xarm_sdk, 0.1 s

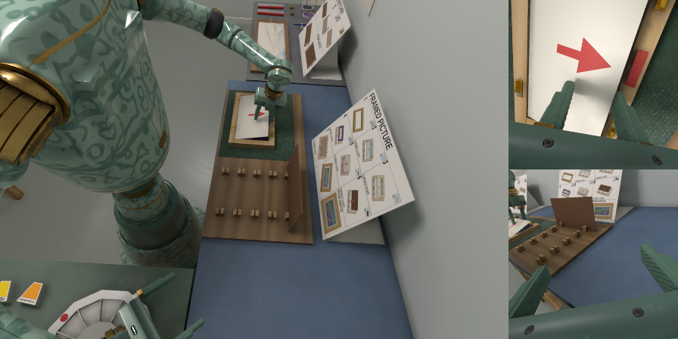R 276 -386 139, 72 67 -18, 68 -73 1, 110. L 424 301 66, -21 0 -98, 98 1 -21, 46. Base. Camera 412 -511 799, -1 60 -80, 100 7 4
right.set_servo_cartesian([276.1, -385.8, 138.7, 176.9, -79.7, 46.0])
right.set_gripper_position(850)
left.set_servo_cartesian([424.5, 300.7, 65.9, -168.1, -0.4, 90.7])
left.set_gripper_position(356)
base.move(0.0, 0.0, 0.0)

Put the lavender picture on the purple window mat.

right.set_servo_cartesian([275.9, -385.8, 138.8, 176.7, -79.7, 46.1])
left.set_servo_cartesian([428.3, 300.6, 59.5, -168.2, -0.4, 90.7])
left.set_gripper_position(354)
